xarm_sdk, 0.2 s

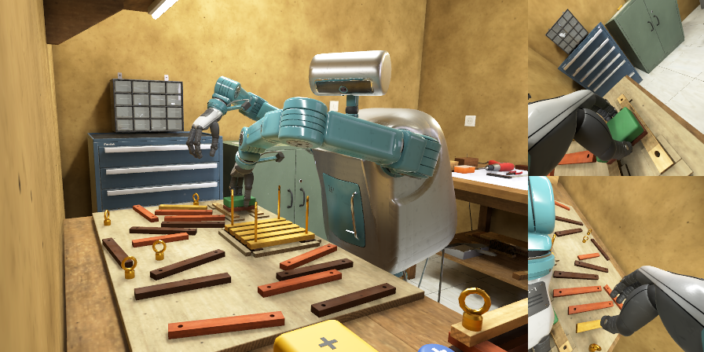R 533 -200 197, 0 0 -100, 89 45 1, 36, tips 15 21 124, 22 72 126, 4 72 126. L 431 -150 53, 0 -1 -100, -11 99 -1, 43, tips 15 -18 124, 21 -76 125, 4 -77 125. Base. Camera 788 960 338, -35 -92 -18, -93 36 1
right.set_servo_cartesian([532.5, -199.8, 197.2, 179.6, -0.1, 116.6])
right.set_gripper_position(320)
right.move_thumb(15.0, 21.3, 124.0)
right.move_index(21.5, 72.5, 125.8)
right.move_middle(3.6, 72.4, 125.7)
left.set_servo_cartesian([430.5, -149.8, 52.9, -179.7, 0.0, -173.7])
left.set_gripper_position(384)
left.move_thumb(14.8, -18.3, 124.3)
left.move_index(21.1, -76.3, 125.3)
left.move_middle(4.1, -77.0, 125.1)
base.move(0.0, 0.0, 0.0)

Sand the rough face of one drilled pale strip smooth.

right.set_servo_cartesian([532.5, -199.2, 197.3, 179.7, -0.1, 116.6])
right.set_gripper_position(323)
right.move_thumb(14.7, 21.0, 124.7)
right.move_index(21.5, 72.6, 125.8)
left.set_servo_cartesian([426.1, -109.3, 49.9, -180.2, 0.1, -173.7])
left.set_gripper_position(249)
left.move_thumb(16.9, -42.1, 119.1)
left.move_index(20.5, -60.2, 122.3)
left.move_middle(4.2, -69.0, 123.1)
base.move(-0.1, 0.2, 0.0)
